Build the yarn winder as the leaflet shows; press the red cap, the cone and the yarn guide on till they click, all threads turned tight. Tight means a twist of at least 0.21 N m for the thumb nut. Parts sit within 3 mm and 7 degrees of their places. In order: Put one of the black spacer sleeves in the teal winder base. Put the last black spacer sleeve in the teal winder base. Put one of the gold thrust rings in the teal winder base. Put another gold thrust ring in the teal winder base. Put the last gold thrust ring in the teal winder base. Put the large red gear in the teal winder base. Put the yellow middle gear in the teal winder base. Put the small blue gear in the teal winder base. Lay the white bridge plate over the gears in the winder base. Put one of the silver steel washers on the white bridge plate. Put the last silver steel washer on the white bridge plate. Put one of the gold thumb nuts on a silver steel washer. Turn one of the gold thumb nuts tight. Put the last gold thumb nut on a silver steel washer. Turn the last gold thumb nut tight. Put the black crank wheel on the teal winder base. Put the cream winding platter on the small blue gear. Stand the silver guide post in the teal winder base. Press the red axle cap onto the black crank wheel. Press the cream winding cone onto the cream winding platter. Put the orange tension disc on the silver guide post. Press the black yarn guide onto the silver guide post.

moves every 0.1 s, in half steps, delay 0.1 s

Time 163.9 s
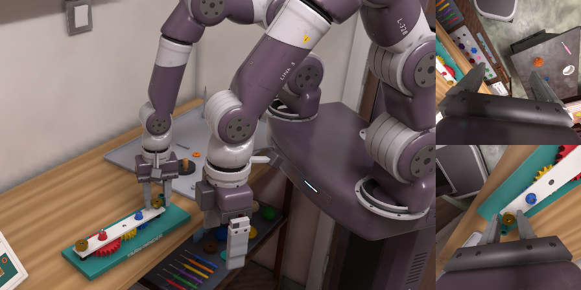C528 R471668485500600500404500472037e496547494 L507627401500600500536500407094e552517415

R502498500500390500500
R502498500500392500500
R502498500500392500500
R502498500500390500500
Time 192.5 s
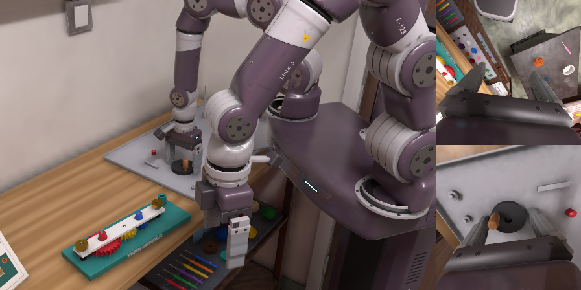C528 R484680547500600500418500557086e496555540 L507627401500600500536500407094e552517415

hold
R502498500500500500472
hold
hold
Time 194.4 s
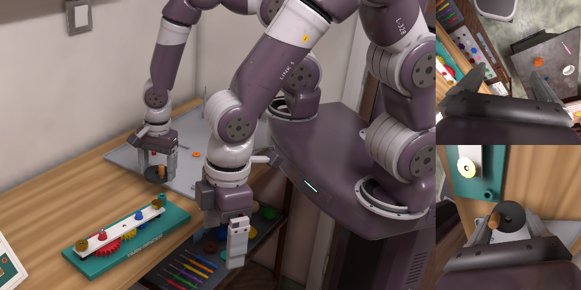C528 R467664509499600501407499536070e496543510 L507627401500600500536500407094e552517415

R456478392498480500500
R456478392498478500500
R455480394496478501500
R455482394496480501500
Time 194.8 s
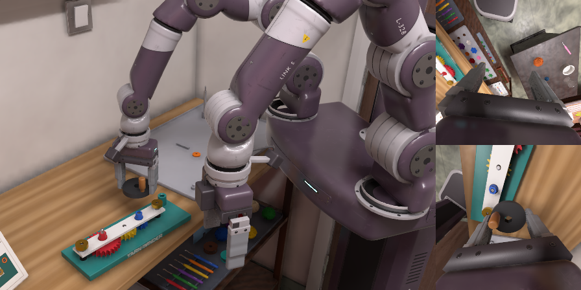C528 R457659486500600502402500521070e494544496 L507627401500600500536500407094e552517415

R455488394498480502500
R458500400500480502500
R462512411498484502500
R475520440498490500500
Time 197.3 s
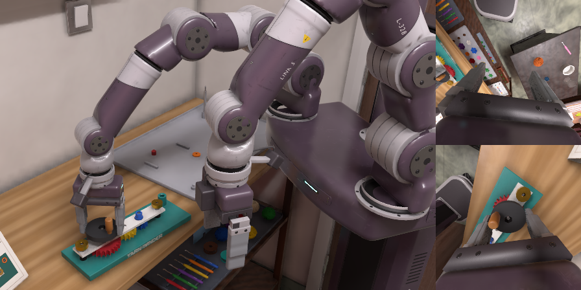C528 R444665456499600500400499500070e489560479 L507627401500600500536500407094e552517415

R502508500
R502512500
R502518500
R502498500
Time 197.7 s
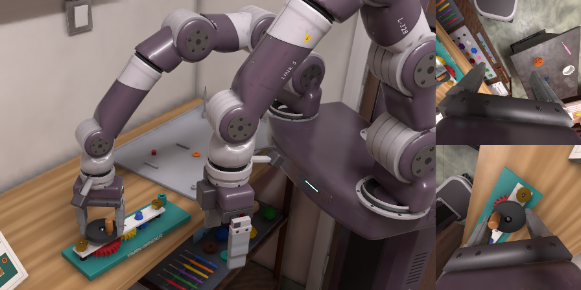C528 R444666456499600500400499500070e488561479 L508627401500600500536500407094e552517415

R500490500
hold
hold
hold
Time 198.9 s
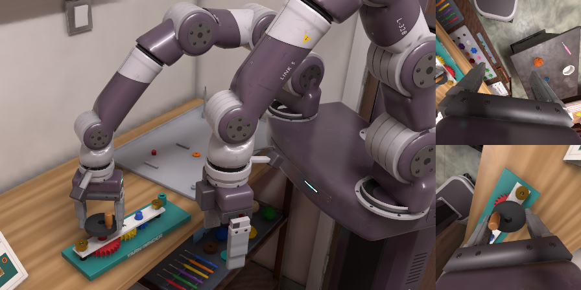C528 R444662455499600500400499500070e490558480 L508627401500600500536500407094e552517415

hold
R502498502500498498500
R504502503
R502506500
R502508500
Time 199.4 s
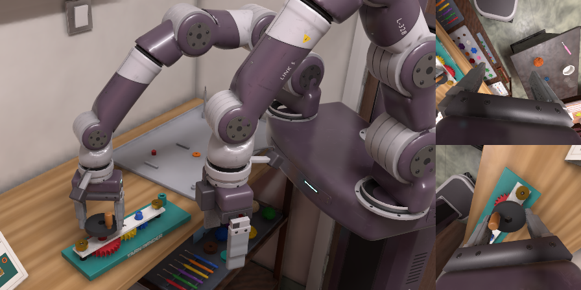C528 R444662456500600501400500499070e489559480 L507627401500600500536500407094e552517415

R502508500
R502510500
R502510500
R502508502
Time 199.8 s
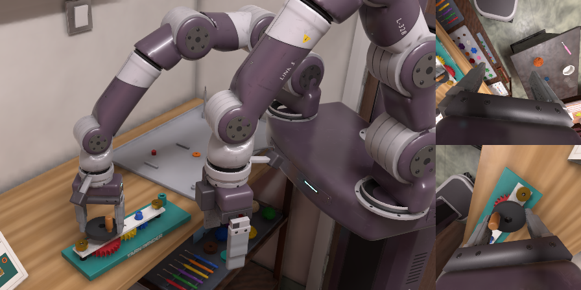C528 R444664455500600501400500499070e489560479 L507627401500600500536500407094e552517415

R502508502498500502500
R502508500
R502512500500500500500
R502510500
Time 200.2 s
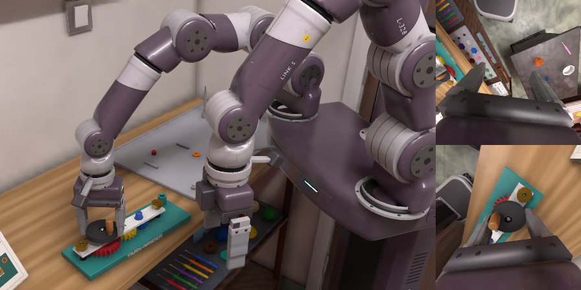C528 R444667456500600500400500499070e488562479 L508627401500600500536500407094e552517415

R502510500
R502506502
hold
hold
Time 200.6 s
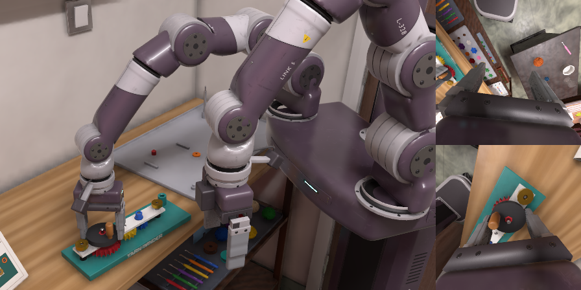C528 R444669455500600500400500499070e488563479 L507627401500600500536500407094e552517415

hold
R502500500500500500510
R502496500
R502480502
R503460505
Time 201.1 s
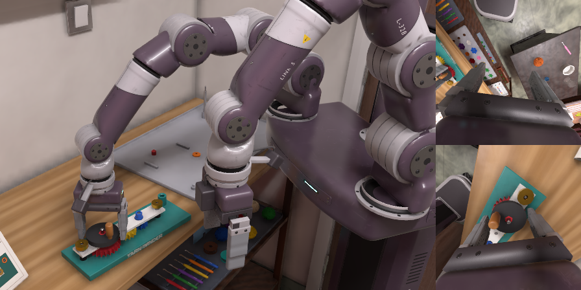C528 R444669455500600500400500499080e488563479 L507627401500600500536500407094e552517415

R512446525500498500500
R521444549500496500500
R533462580500492500500
R543486606500488498500
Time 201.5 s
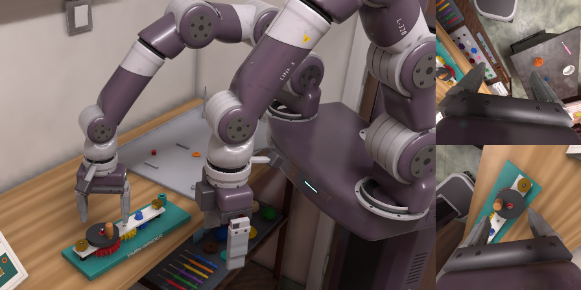C528 R445660459499600500400499498080e491553483 L507627401500600500536500407094e552517415

R547498615500486498500
R549502617502486498467
R549504615502486498500
R549504615502486498500
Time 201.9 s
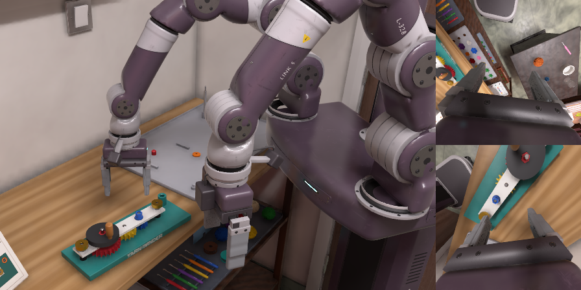C528 R455658484499600499401499488078e495544496 L507627401500600500536500407094e552517415

R549504615502486498500
R549504615502486500500
R549504615502486500500
R547504617502486498500
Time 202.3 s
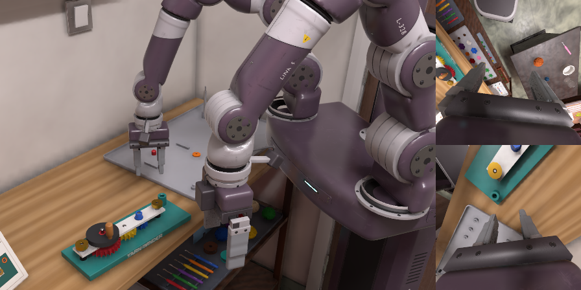C528 R465659509499600499402499478047e498540511 L507627401500600500536500407094e552517415

R547504617502486498500
R549504615502486498500
R549504615502486498500
R549504615502484500500
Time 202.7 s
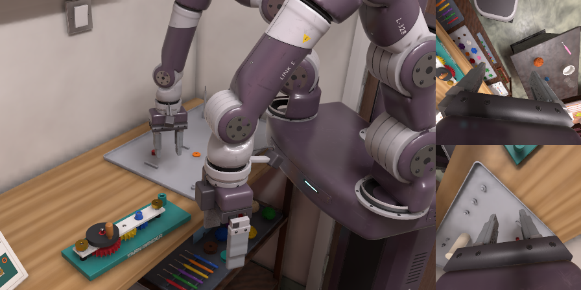C528 R474660531499600499405499469047e502539527 L507627401500600500536500407094e552517415

R549504615502484500500
R549504615502486498500
R549504615502486498500
R549504615504486499500
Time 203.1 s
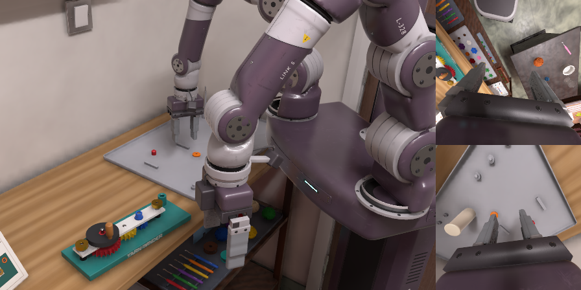C528 R485661559499600498409499457047e508540544 L507627401500600500536500407094e552517415

R549506615504486499500
R549504615502486498500
R549504615502486498500
R549506615504486499500
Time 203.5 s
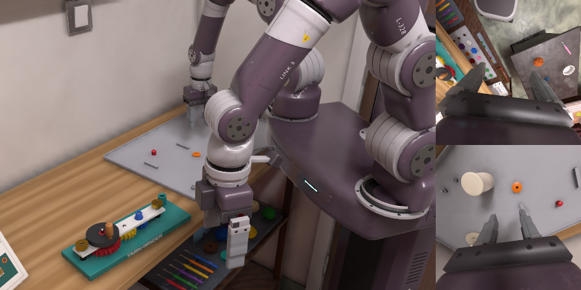C528 R494662581499600499414499449047e516544558 L507627401500600500536500407094e552517415

R549508615504486499500
R549508613502486498500
R546514609502486500500
R541518595502488500500
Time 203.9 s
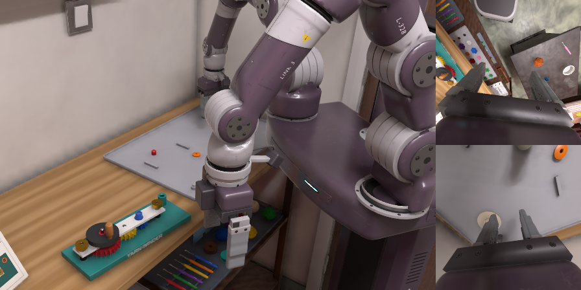C528 R505664609500600499420499439047e523551571 L507627401500600500536500407094e552517415

R530522567
R517522540
R507514518
hold
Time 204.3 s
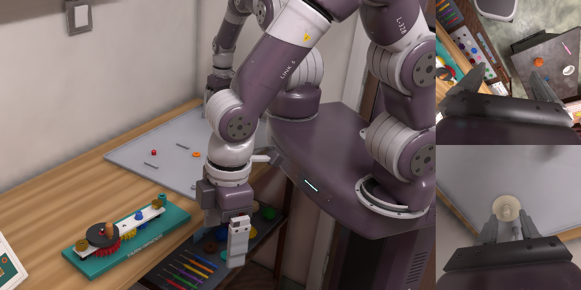C528 R511669624499600499424499435047e527561580 L508627401500600500536500407094e552517415

hold
R502498498
hold
hold
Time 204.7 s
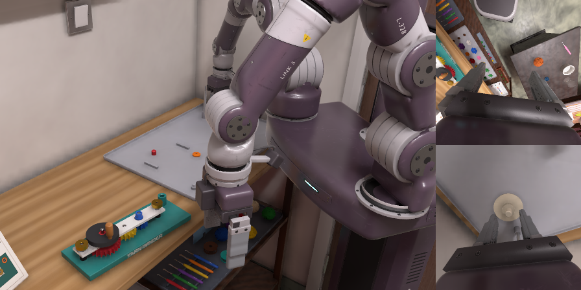C528 R511669625500600500424500435047e527561580 L508627401500600500536500407094e552517415

hold
R500498498
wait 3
R503514496
R503530494
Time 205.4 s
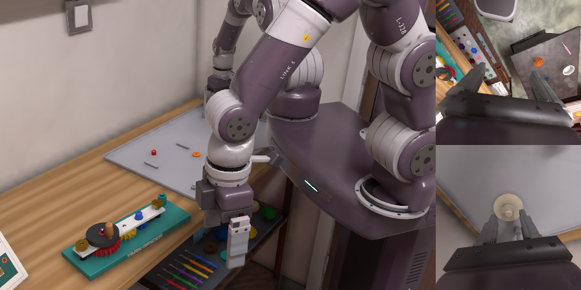C528 R511670625500600500424500435047e527561580 L508627401500600500536500407094e552517415

R503538496
R500534498
R500524498
R500512498
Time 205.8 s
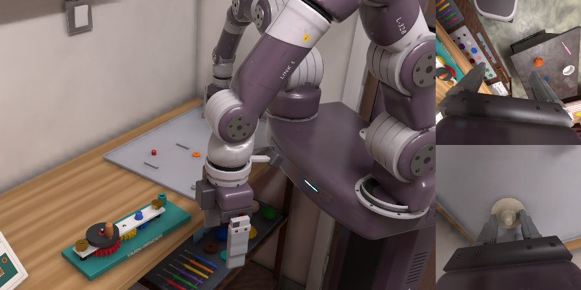C528 R511678624500600500424500435047e527567582 L507627401500600500536500407094e552517415

R502504498
hold
hold
R500498498500500500472
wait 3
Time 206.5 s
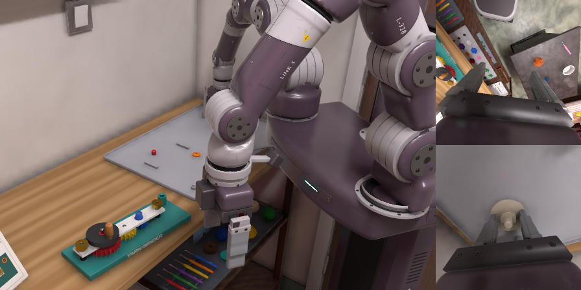C528 R512679624500600500424500435047e526568582 L508627401500600500536500407094e552517415

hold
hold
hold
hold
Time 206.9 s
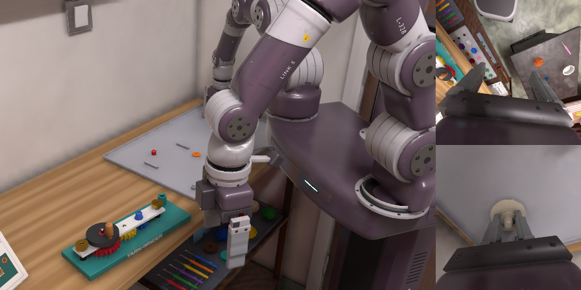C528 R512679624500600500424500435031e526568582 L508627401500600500536500407094e552517415

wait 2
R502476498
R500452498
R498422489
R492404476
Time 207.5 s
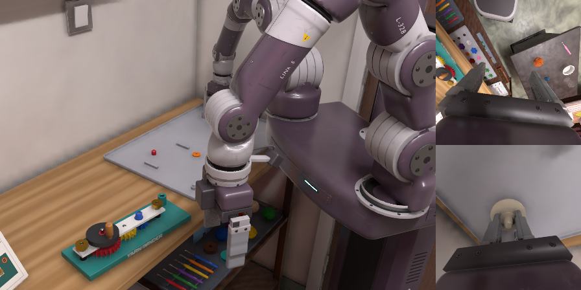C528 R511672624500600500424500435031e527564581 L507627401500600500536500407094e552517415

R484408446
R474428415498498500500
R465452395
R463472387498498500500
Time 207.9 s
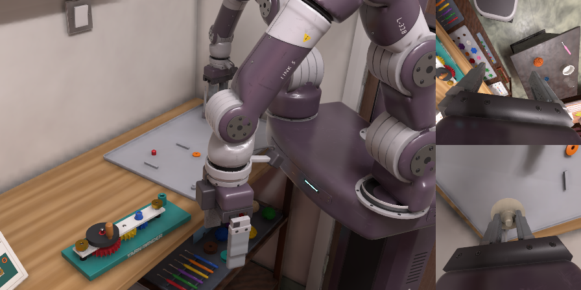C528 R507655610500600501424500435031e526547570 L508627401500600500536500407094e552517415

R461488385
R462496383
R464498383498498500500
R464500381
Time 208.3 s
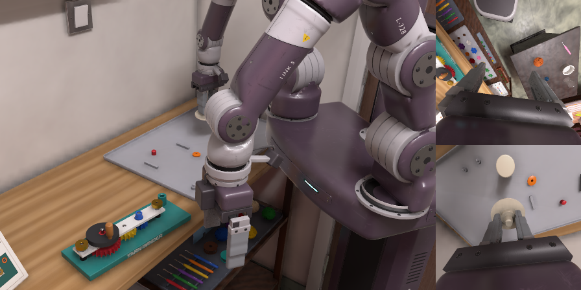C528 R499653586500600501425501434031e521538556 L507627401500600500536500407094e552517415

R462500381
R462500381
R464500381496498501500
R464500383
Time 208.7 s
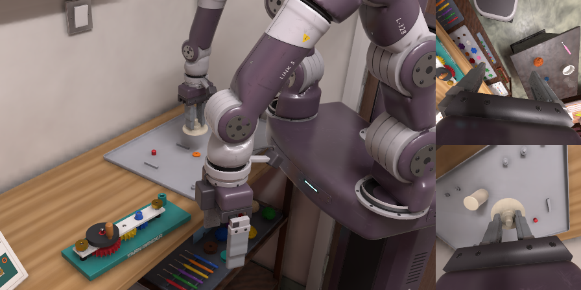C528 R491653564501600502425501434031e515534543 L507627401500600500536500407094e552517415

R462500383498498502500
R464502383
R464502383498498502500
R462500381
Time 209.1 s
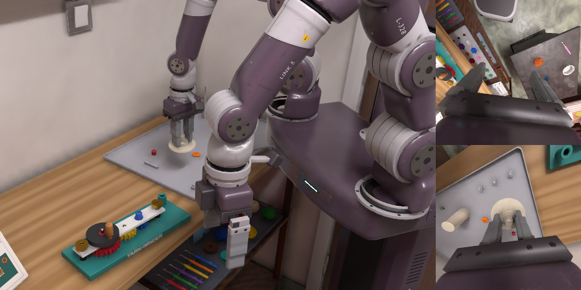C528 R482654536501600502426501433031e509533528 L507627401500600500536500407094e552517415

R462500381
R462502383496498501500
R464502383
R464502383
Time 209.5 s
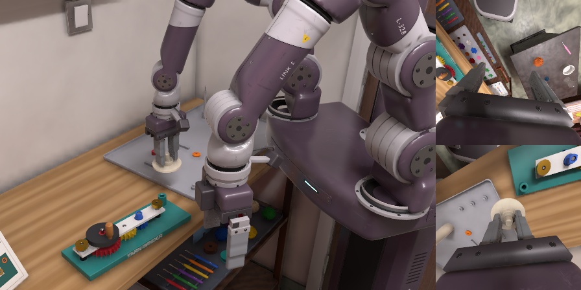C528 R473654511500600501427501432031e504534513 L507627401500600500536500407094e552517415

R462506383498498502500
R463512385
R466522392
R472532405
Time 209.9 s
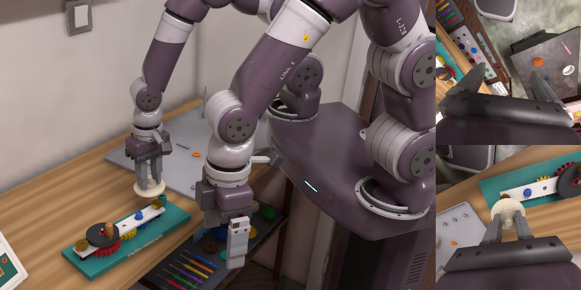C528 R465656486500600501427501431031e500539498 L507627401500600500536500407094e552517415

R480534437
R490530468
R498518489498498502500
R500504498
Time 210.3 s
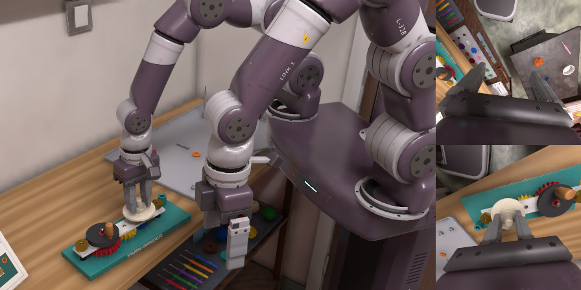C528 R461663474500600501427501431031e496547489 L507627401500600500536500407094e552517415

hold
hold
R500498500503500494500
R500496500504500489500
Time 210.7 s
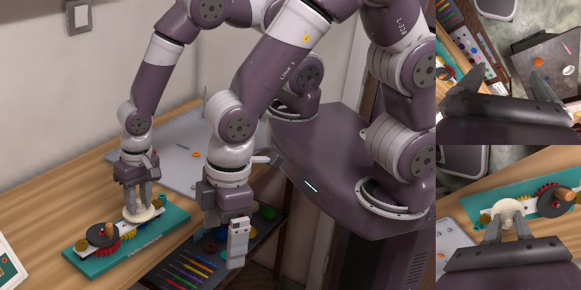C528 R461664474500600500428501431031e495547489 L508627401500600500536500407094e552517415

R500496498504500489500
R500498500504500489500
R500500500
R500502500
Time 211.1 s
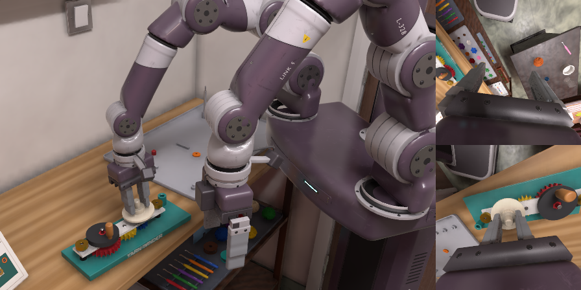C528 R461663474509600504429509431031e493550488 L507627401500600500536500407094e552517415

R500502500
hold
R502500500
hold
hold
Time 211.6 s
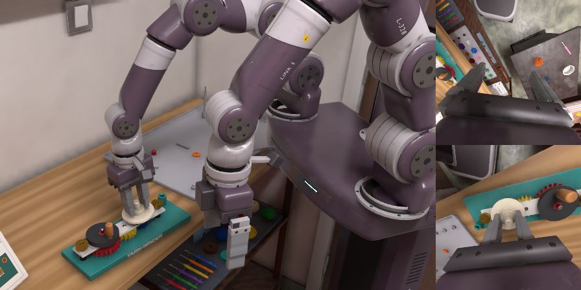C528 R461664474509600504428509431031e493550488 L507627401500600500536500407094e552517415

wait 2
R502500500
R504500501
R504500501500502500500
R504500503502510500500
R506500503502520500500
R504500501502524500500
R504502501502524500500
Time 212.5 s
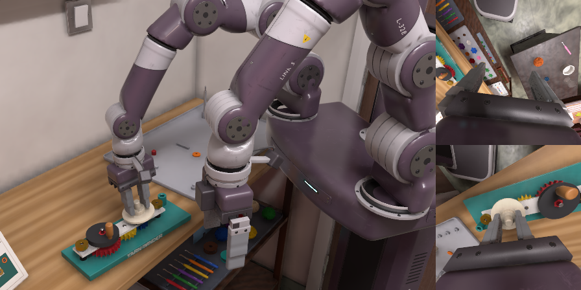C528 R461664474509600504425509435031e493550488 L507627401500600500536500407094e552517415

R502500500502524500500
R504500503502524500500
R502500502502522500500
R502500502502522500500
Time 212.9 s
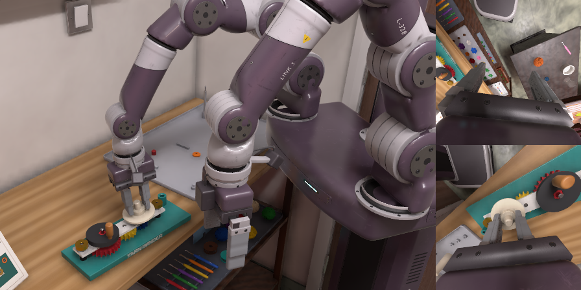C528 R461664474509600504414510450031e493550488 L507627401500600500536500407094e552517415

R502498500502524500500
R502498500502524502500
R502500500504524503500
R502500500504522501500
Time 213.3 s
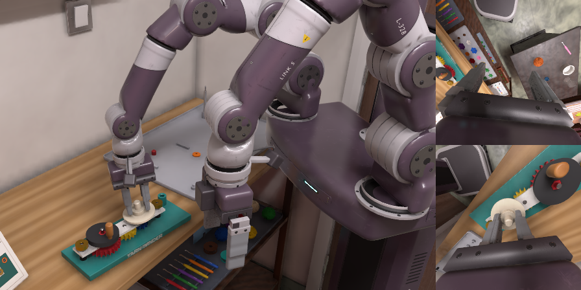C528 R461664474509600504406510468031e493550488 L507627401500600500536500407094e552517415

R502500500502522500500
R502502500502522500500
R502500500500514500500
hold
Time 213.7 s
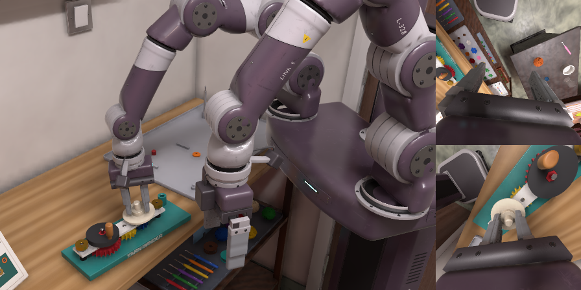C528 R461665474509599504402510485031e492551487 L507627401500600500536500407094e552517415

hold
R502500500500502500500
R502500500502512500500
R502500500502522502500
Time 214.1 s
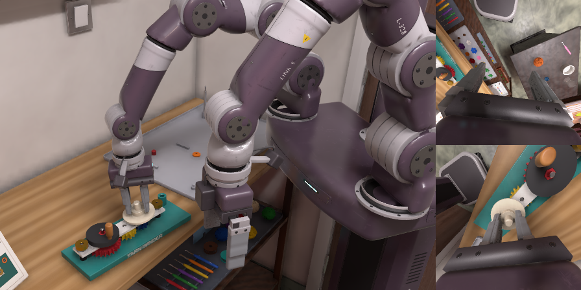C528 R461665474509599504401510487031e492551488 L507627401500600500536500407094e552517415

R504500501502526502500
R502500500502528500500
R502500500504528501500
R502500500504528501500
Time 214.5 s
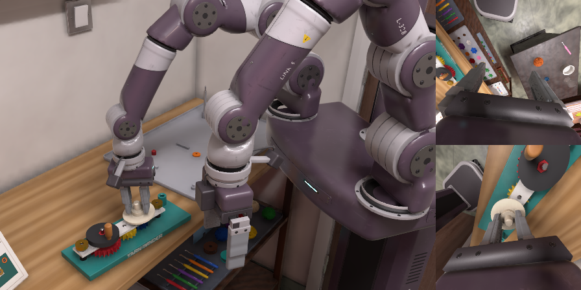C528 R461665474509600504401509506031e492551488 L507627401500600500536500407094e552517415

R504500501502526500500
R504500501502526500500
R502500500502528502500
R502500500502526500500
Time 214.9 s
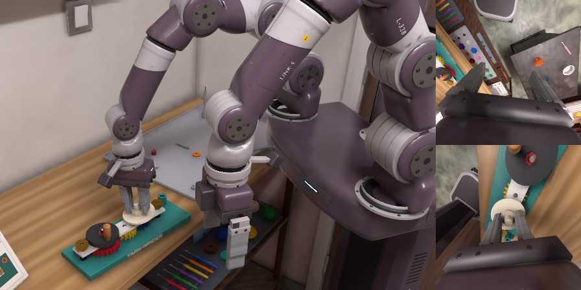C528 R461665474509599504404508526031e492551487 L507627401500600500536500407094e552517415

R502500500502516500500
hold
hold
hold
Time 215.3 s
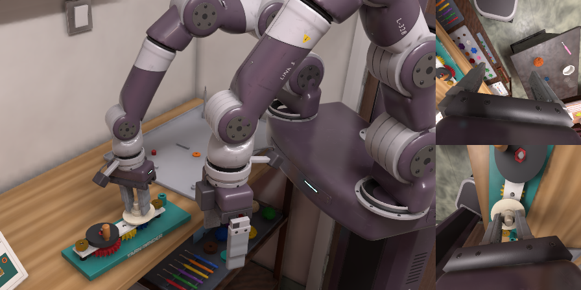C528 R461665474509599504408507538031e492551487 L507627401500600500536500407094e552517415

R504498501497500506500
R504498501496500509500
R504498501496500511500
R502498500494500511500
